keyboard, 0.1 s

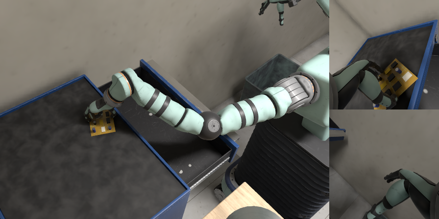R 472 697 1068, 5 100 -5, -64 7 76, 81, tips 13 -10 103, 18 89 104, 3 90 105. L -156 850 649, 5 99 9, 97 -7 24, 42, tips 13 -3 101, 12 -80 101, 5 -37 57. Camera 1824, 5 77 63, 100 -7 0

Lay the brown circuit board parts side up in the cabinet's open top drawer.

L> r1 x15 thumb 0 -3 0 index 0 3 0
